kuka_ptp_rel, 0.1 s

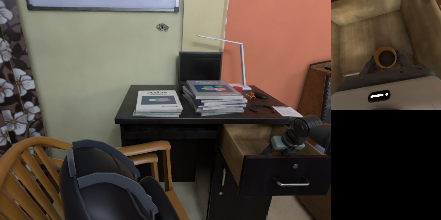R joints -13 106 -8 -58 -165, 799 143 28, 54 1 -84, 1 -100 0, 66. Torso joints 317. Camera 61 640 545, 93 -3 -38, -3 -100 1

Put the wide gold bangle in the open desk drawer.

PTP_REL {A1 -0.02, A2 0.2, A3 -0.09, A4 -0.02, A5 0.06}
GRIP(56.0)
